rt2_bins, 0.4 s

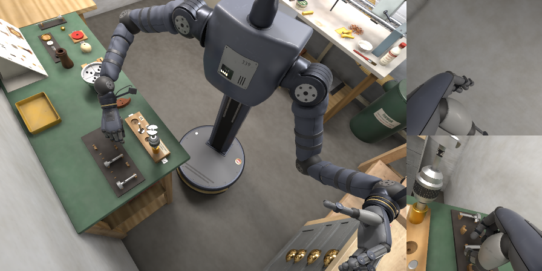R 452 -273 101, 10 25 -96, 70 67 25, 8, tips 15 30 123, 15 64 125, 6 44 74, -10 40 66, -22 39 59. L 443 418 512, 53 -84 4, -82 -53 -23, 96, tips 15 12 123, 21 -106 124, 4 -106 125, -13 -107 122, -28 -104 102. Base. Camera 657 160 962, -44 -18 -88, -56 82 12

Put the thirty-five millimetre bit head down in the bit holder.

0 169 165 126 93 87 152 227 128 128 128 128 128 128 128 128 128 128 128 128 128 128 128 128 128 128 128 128 128 0 128 128 128 128 128 128 128 128 128 128 128 128 128 128 128 128 128 128
